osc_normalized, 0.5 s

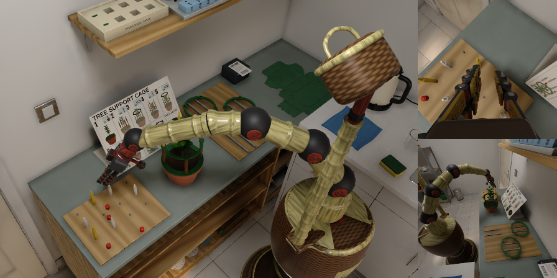R 548 723 174, 29 41 -87, 82 -58 0, 25. Camera -411 935 1463, 54 -39 -75, -53 -85 6

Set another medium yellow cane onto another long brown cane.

[-0.047, 0.159, -0.114, 0.000, 0.000, 0.000, 0.62]
